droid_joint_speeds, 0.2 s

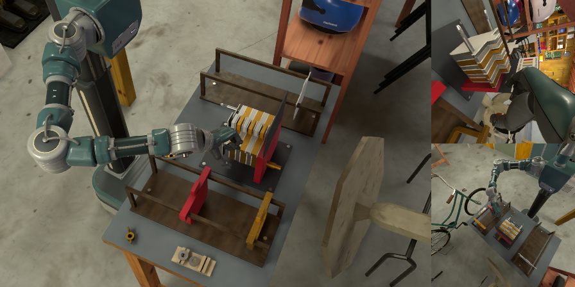R joints 76 59 -80 99 105 -43 -78, 594 -138 1035, 56 9 -82, -11 99 3, 35, tips 15 12 125, 15 81 126, 7 43 74, -10 40 66, -22 39 59. Torso joints 752. Base. Camera 878 -735 2048, -28 49 -82, 86 50 0

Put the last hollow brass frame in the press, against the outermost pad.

[0.07, -0.16, 0.01, -0.85, 0.63, -0.30, -0.88, 0.63, 0.000, 0.000, 0.000, 0.000, 0.000, 0.000, 0.000, 0.000, 0.000, 0.000, 0.000, 0.000, 0.000, 0.000, 0.000, -0.014, 0.000, 0.000, 0.00]
